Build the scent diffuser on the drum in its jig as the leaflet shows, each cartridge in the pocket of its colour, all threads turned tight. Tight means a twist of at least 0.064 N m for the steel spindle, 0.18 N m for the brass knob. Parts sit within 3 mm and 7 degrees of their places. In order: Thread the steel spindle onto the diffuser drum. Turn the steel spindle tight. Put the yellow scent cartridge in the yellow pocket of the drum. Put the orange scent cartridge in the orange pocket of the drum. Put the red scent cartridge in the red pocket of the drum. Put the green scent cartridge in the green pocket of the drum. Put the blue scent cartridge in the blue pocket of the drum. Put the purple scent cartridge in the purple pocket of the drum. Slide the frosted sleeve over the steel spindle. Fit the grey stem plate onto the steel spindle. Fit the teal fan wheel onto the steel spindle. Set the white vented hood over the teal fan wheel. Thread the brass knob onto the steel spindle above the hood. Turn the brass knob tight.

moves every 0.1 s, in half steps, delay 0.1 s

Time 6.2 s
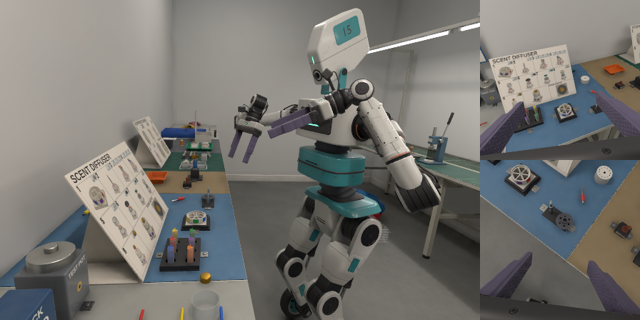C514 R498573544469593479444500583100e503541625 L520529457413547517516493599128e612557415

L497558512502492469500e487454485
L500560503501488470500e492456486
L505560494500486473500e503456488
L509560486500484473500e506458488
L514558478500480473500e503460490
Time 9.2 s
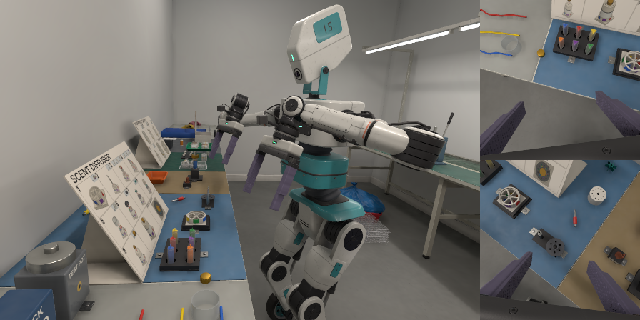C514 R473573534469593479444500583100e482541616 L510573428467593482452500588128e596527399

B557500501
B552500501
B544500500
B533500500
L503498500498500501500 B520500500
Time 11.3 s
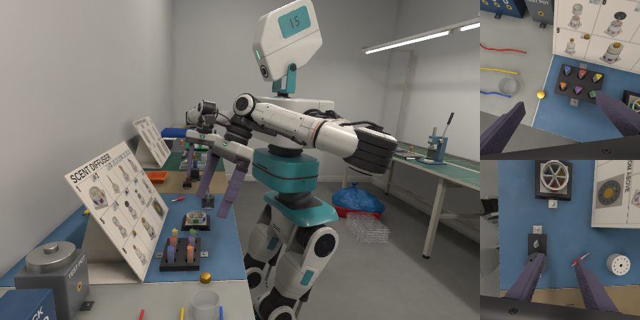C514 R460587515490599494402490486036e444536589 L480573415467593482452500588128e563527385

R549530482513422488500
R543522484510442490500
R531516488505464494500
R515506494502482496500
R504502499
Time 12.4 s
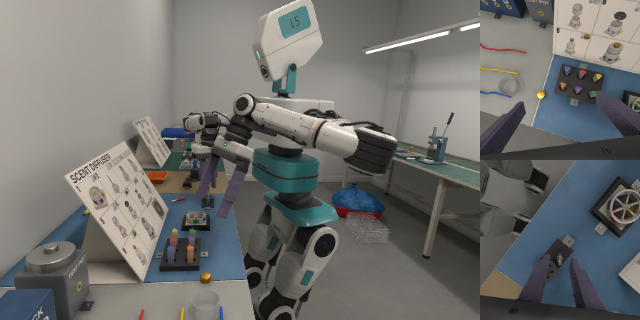C514 R470598511500600500419500442036e444542581 L480573415467593482452500588128e563527385

R500540500
R500534500498500501464
R500520500
hold
hold
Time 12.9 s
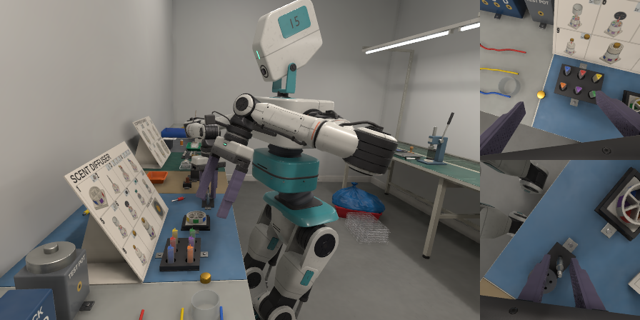C514 R470607511500600500419500442030e445546582 L480573415467593482452500588128e563527385

hold
hold
R500496500
R499474498500498500500
R499452491500490500500
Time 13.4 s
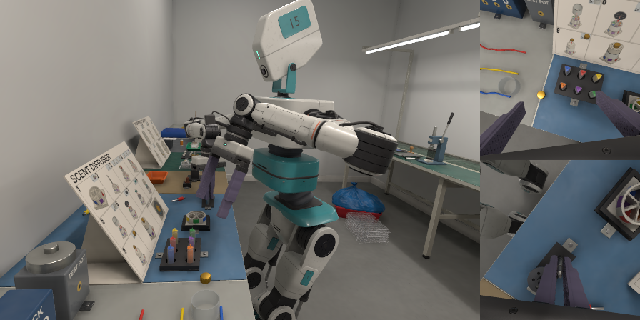C514 R470606512500600500419500442011e445546582 L480573415467593482452500588128e563527385

R496456464500462500500
R492470437500434500500
R488480422500420500500
R488484418500414500500
R489484419498414501500
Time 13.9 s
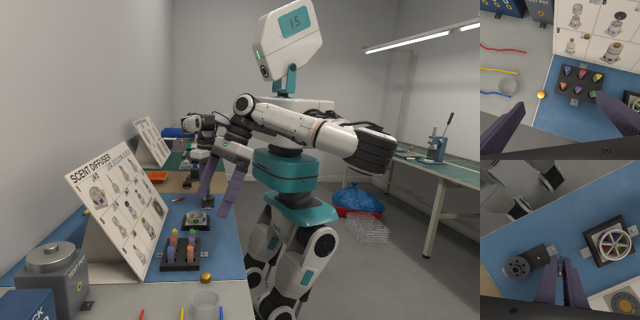C514 R468596497501600500459500409011e443540569 L480573415467593482452500588128e563527385

R489486419498414501500
R487492413498418501500
R487500413498424501500
R489506434498444501500
R493508456498466501500
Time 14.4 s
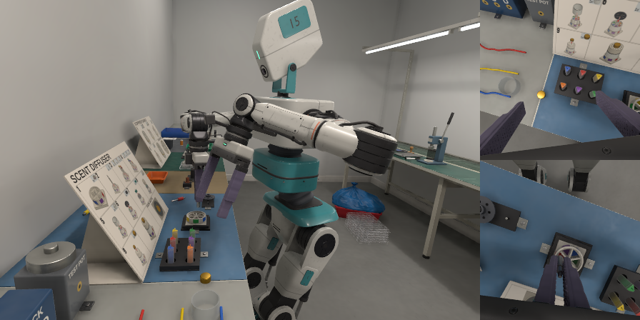C514 R465594474501600501534500406011e447535548 L480573415467593482452500588128e563527385

R496506478497484502500
R498502494
hold
hold
R501506502502500499500
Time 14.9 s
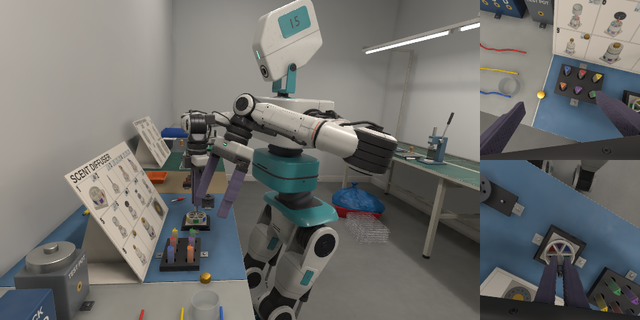C514 R464595470500600500543500410011e449534543 L480573415467593482452500588128e563527385

R500514503
R498518501
R498518501
hold
R500502500
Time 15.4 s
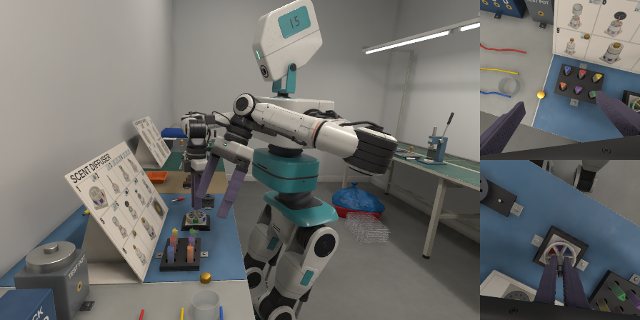C514 R464599470500600500543500410011e449536544 L480573415467593482452500588128e563527385

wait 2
R500502500500524500500
R500502500500550500500
R500502500500576500500
R500502500500598500500
R500502500500608500500
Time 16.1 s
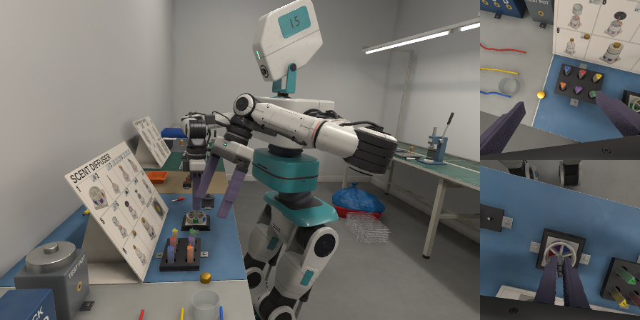C514 R464599470500600500500500400011e449537544 L480573415467593482452500588128e563527385

R500502500500608500500
R500502500500608500500
R500502500500608500500e504520499
R500502500500608500500
R500502500500610500500
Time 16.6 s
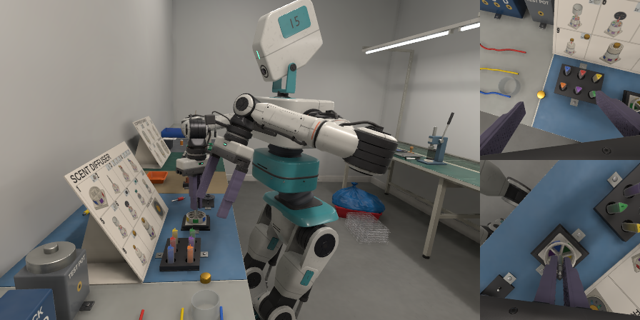C514 R464599470500600500419500441011e449540543 L480573415467593482452500588128e563527385

R500502500500610500500
R500502500500608500500
R500502500500608500500
R500502500499608498500
R501502502499608498500e497494502
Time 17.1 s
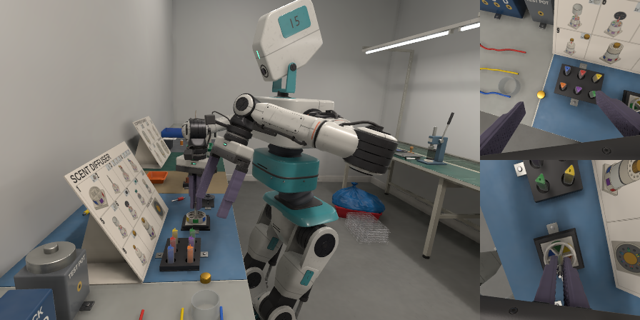C514 R464599470500600500409500541011e450543543 L480573415467593482452500588128e563527385

R501502502502608499500
R500502500502610499500
R500502500500610500500
R502502499500608500500e498492501
R502502499502608499500
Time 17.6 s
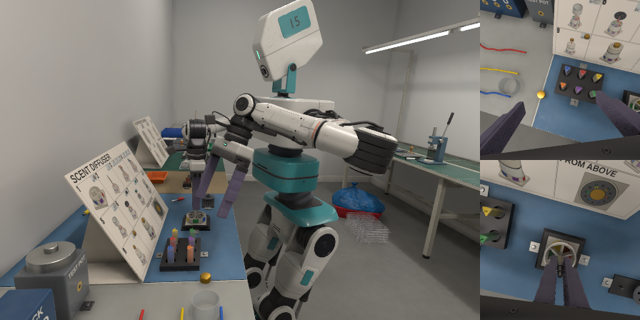C514 R464599470500600500490500599011e451544543 L480573415467593482452500588128e563527385

R500502500499608498500
R500502500500604500500
R500502500500586500500
R500502500500562500500
R500502500499534498500
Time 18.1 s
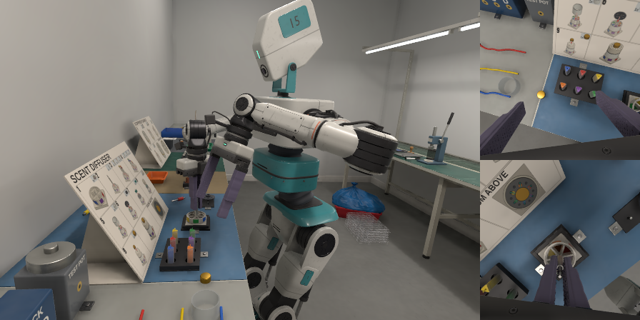C514 R464599471500600500576500565011e451545543 L480573415467593482452500588128e563527385

hold
hold
R500502500500498500510
R500502500500498500509
hold
hold
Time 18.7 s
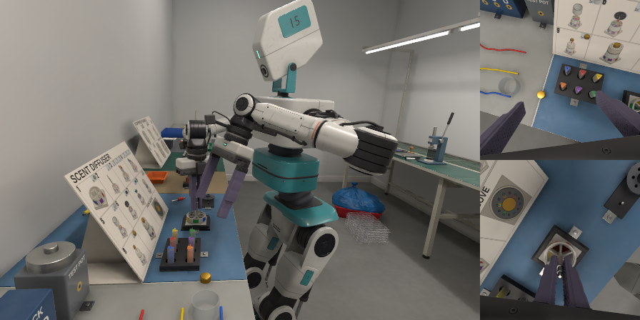C514 R464599471500600500585500553011e451546543 L480573415467593482452500588128e563527385

hold
hold
R499498498500496500500
R500500500500472500500
R502500499500442500500
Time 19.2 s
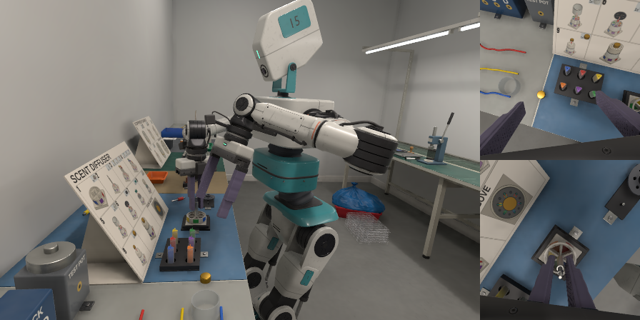C514 R464600471500600500579500561020e451545543 L480573415467593482452500588128e563527385

R500500500500416500500
R500498500500398500500
R500500500500392500500
R500500500500392500500
R498500501500392500500
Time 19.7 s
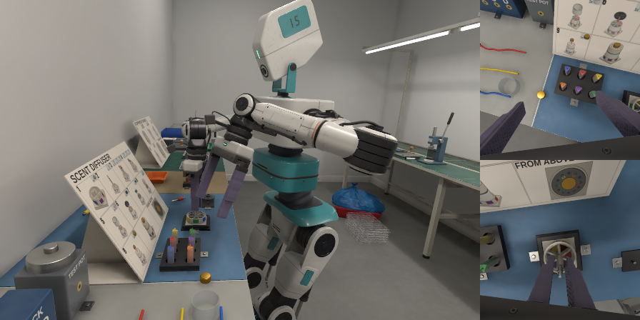C514 R464600470500600501508499600020e450542543 L480573415467593482452500588128e563527385

R500500500499392498500
R500500500500392500500
R500498500500392500500
R500498500500390500500
R497500500500390500500
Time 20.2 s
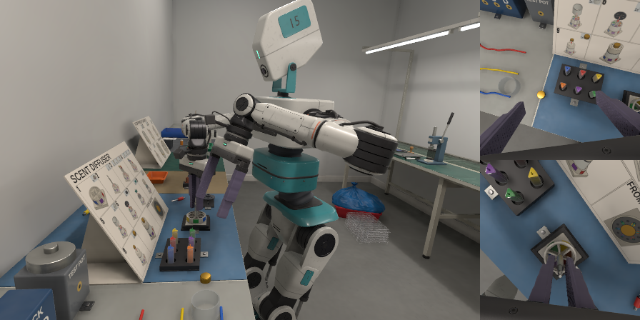C514 R464599470500600501412500548020e449537543 L480573415467593482452500588128e563527385

R500500500499392498500
R502500499499392498500
R500500500498392501500
R500500500500392500500
R500500500500390500500
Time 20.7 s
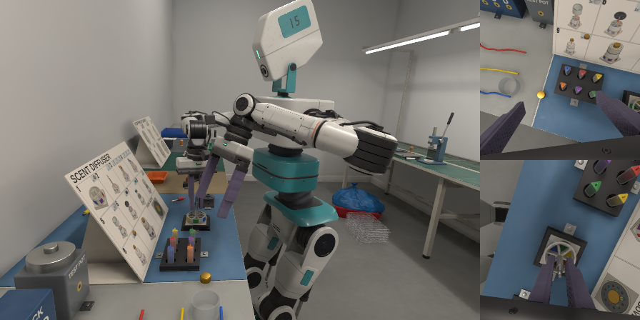C514 R464599470500600500409500458020e449535544 L480573415467593482452500588128e563527385

R500500500500390500500e500502500
R500500500500392500500
R500500500500392500500
R500500500500392500500
R500500500500392500500
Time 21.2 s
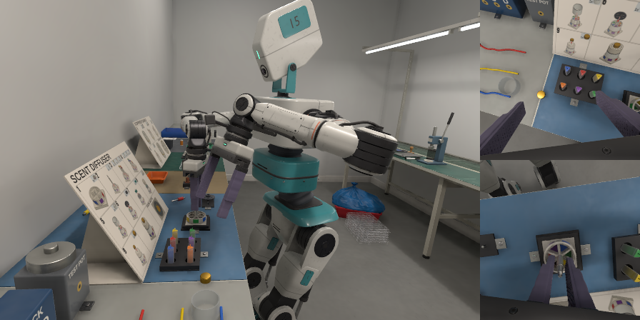C514 R464599470500600500491500400020e448534544 L480573415467593482452500588128e563527385

R500500500500392500500
R500500500500390500500
R500500500500390500500
R500500500500394500500
R500500500500410500500
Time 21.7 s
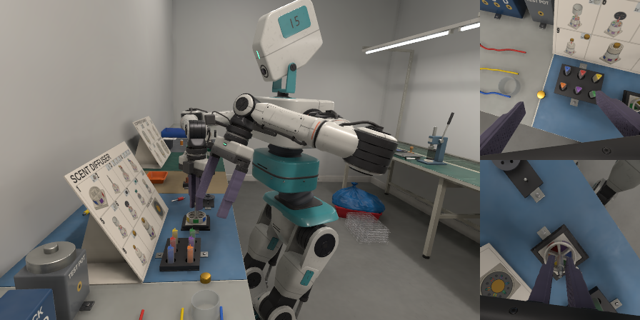C514 R464599470501600500587499451020e448532544 L480573415467593482452500588128e563527385

R500500500500430500500
R500500500500460500500
hold
R500498500500498500500
R500498500500500500480
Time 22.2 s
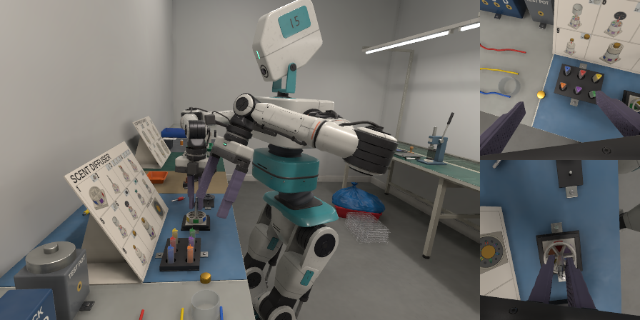C514 R464599470501600500598499482020e448532544 L480573415467593482452500588128e563527385

hold
hold
hold
hold
hold
R500500500500504500500
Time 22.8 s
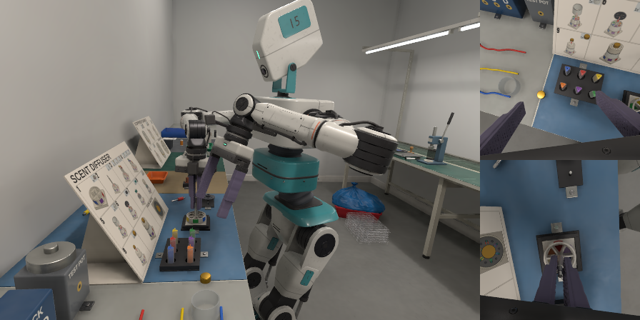C514 R464599470501600500598499482011e448531544 L480573415467593482452500588128e563527385

R500500500500530500500
R500500500500560500500
R500500500500586500500
R500500500500602500500
R500500500500606500500
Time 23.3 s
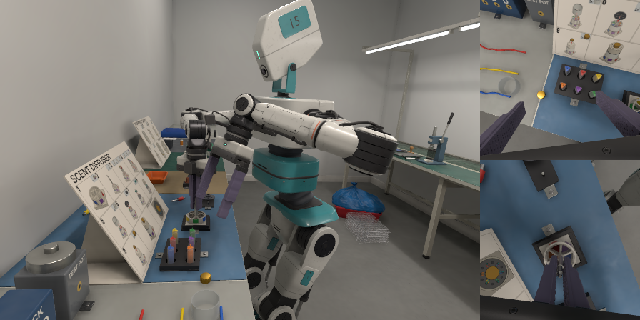C514 R464599470501600500583500444011e448532544 L480573415467593482452500588128e563527385

R500500500500608500500
R500500500500608500500
R500500500500608500500
R500500500500610500500e502512499
R500500500500610500500
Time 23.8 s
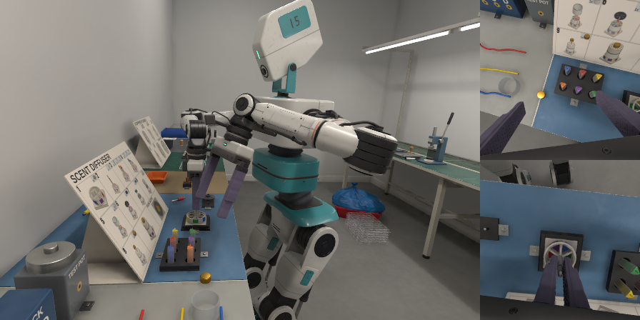C514 R464599470500600500483500401011e448534544 L480573415467593482452500588128e563527385

R500500500500608500500
R500500500500608500500
R500500500500608500500
R500500500500608500500
R500500500500610500500
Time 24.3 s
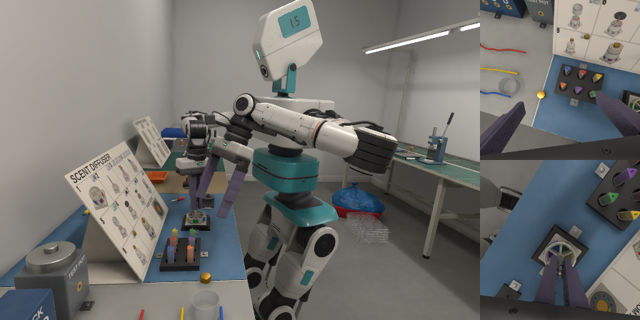C514 R464599470500600500406500465011e449536544 L480573415467593482452500588128e563527385

R500500500500610500500
R500500500500608500500
R500500500500608500500
R500500500500608500500e503516500
R500500500500610500500
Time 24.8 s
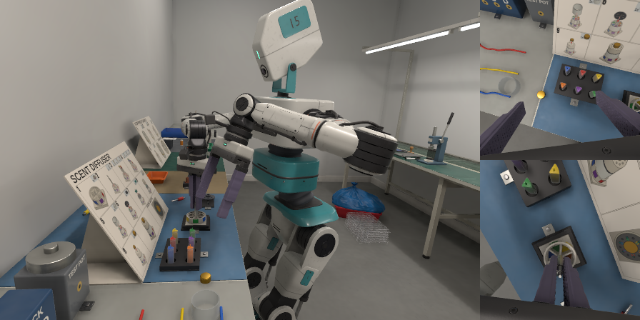C514 R464599470500600500423500564011e449539543 L480573415467593482452500588128e563527385

R500500500500610500500
R500500500500608500500
R500500500500608500500
R500500500500608500500
R500500500500608500500
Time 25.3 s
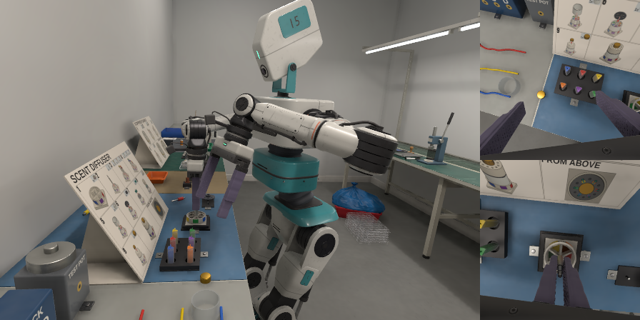C514 R464599470500600500517500599011e450542543 L480573415467593482452500588128e563527385

R500500500500606500500
R500500500500594500500
R500500500500574500500
R500500500500542500500
hold
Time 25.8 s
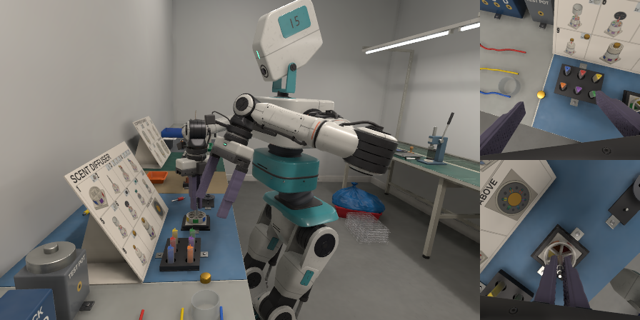C514 R464600470500600500585500553011e451545543 L480573415467593482452500588128e563527385

hold
R500500500500500500510
R500500500500500500509
hold
hold
R500500500500494500500
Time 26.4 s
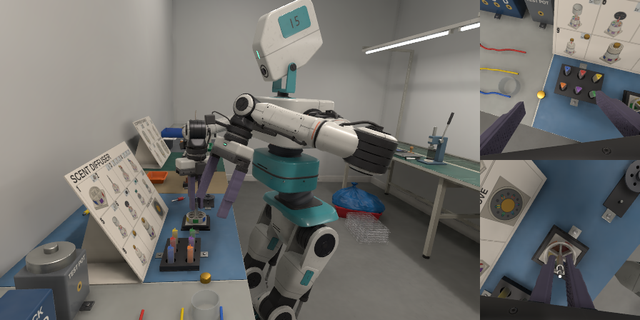C514 R464600470500600500586500551021e451545543 L480573415467593482452500588128e563527385

R500500500500470500500
R500500500500440500500
R500500500500414500500
R500500500500400500500
R500500500500394500500
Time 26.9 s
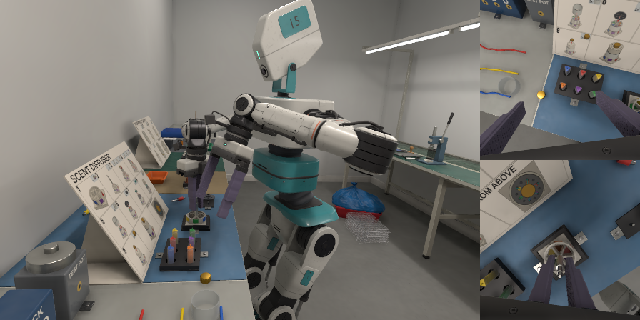C514 R464600470500600501549499587020e450542543 L480573415467593482452500588128e563527385

R500500500500390500500
R500500500499390498500
R498500501500392500500e498496501
R500500500500392500500
R502500499500392500500
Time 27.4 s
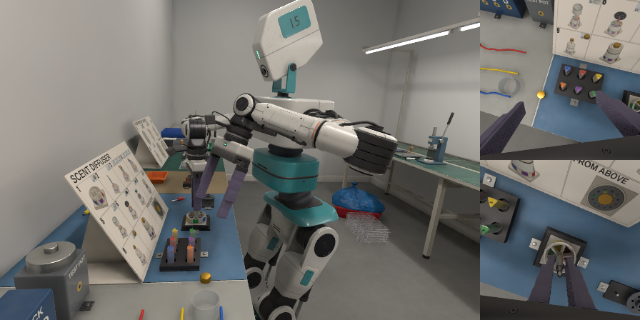C514 R464600471500600501459499591020e449540543 L480573415467593482452500588128e563527385

R500500500500392500500
R500500500500390500500
R500500500500390500500
R500500500500392500500
R500500500500392500500
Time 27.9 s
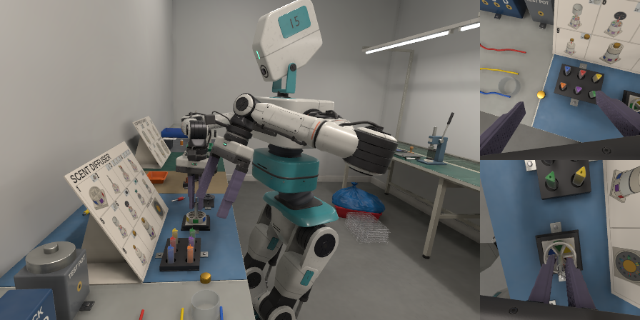C514 R464600470500600501400500499020e449536543 L480573415467593482452500588128e563527385

R500500500500392500500
R500500500500392500500
R500500500502392499500
R500500500502392499500
R500500500500390500500
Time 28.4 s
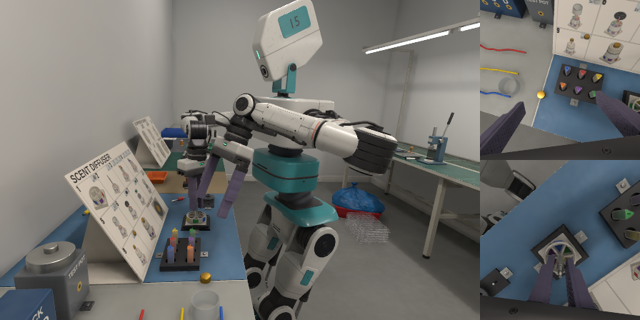C514 R464600470500600500441500419020e449534543 L480573415467593482452500588128e563527385

R500500500500390500500
R500500500500392500500
R500500500500392500500
R500500500500392500500
R500500500500392500500
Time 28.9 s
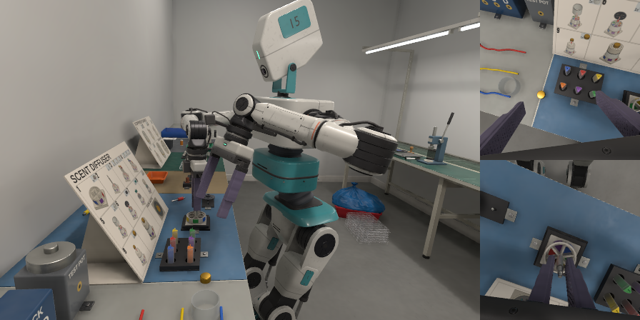C514 R464600470500600500550500414020e448532544 L480573415467593482452500588128e563527385

R500500500500394500500
R500500500500406500500
R500500500500426500500
R500500500500458500500
hold
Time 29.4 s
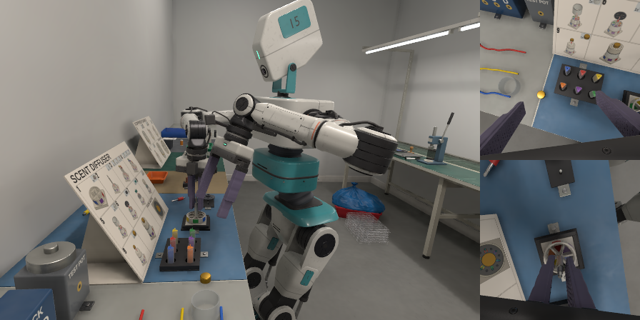C514 R464600470500600500598500480020e448531544 L480573415467593482452500588128e563527385

hold
R500500500500500500480
hold
hold
hold
hold
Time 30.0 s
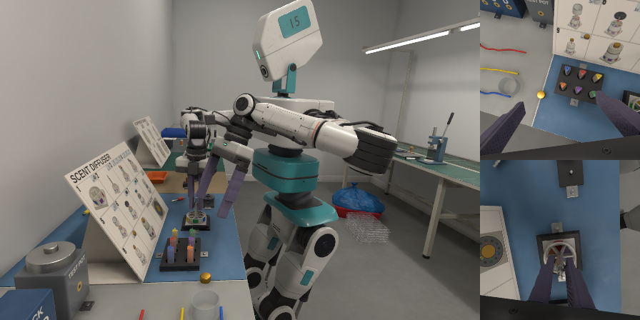C514 R464600470500600500599499483011e448531544 L480573415467593482452500588128e563527385

hold
R500500500500506500500
R500500500500532500500
R500500500500560500500e502510496
R500500500500584500500
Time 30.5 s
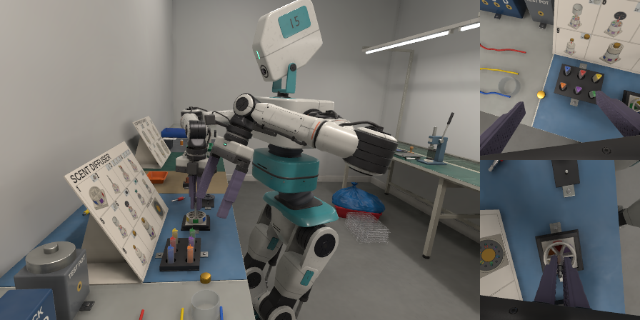C514 R464600470500600500594500466010e448532544 L480573415467593482452500588128e563527385

R500500500500600500500
R500500500502608499500
R500500500500610500500
R500500500500608500500
R498500501500608500500
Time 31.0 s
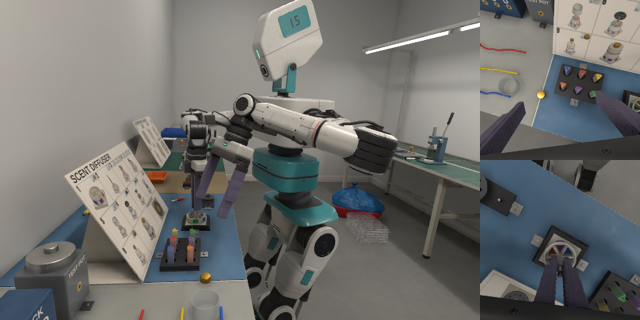C514 R464600470500600500534500406010e448533544 L480573415467593482452500588128e563527385

R498500501500608500500
R498500501500608500500
R500500500500610500500
R500500500500610500500
R500500500500608500500
